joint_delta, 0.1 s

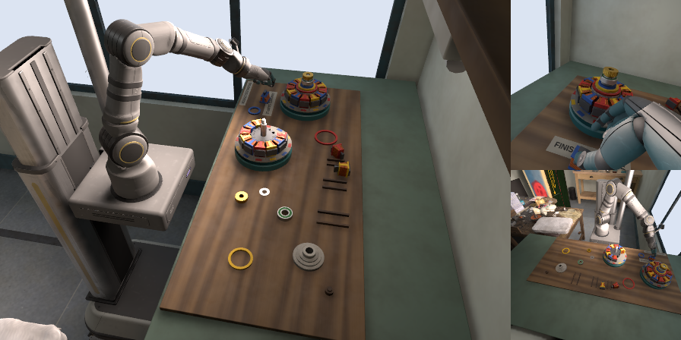R joints -46 10 13 111 -63 28 128, 370 409 87, 8 55 -83, 99 -15 0, 21, tips 13 16 104, 13 63 105, 5 36 62. Torso joints 447. Base. Camera 545 -699 765, -13 71 -69, 98 18 0

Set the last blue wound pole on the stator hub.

R479532481516411488601499t501500500i500500500m500500499 B500500500
